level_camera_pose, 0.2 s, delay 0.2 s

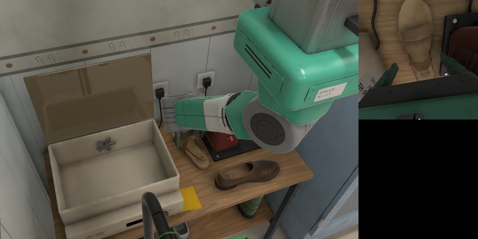R 91 1131 931, 0 100 0, 87 0 49, 110. Camera 1204, 3 74 68, 100 -4 0
R523783483500600500587500549110

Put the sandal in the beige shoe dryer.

R523792483500600500587500549110
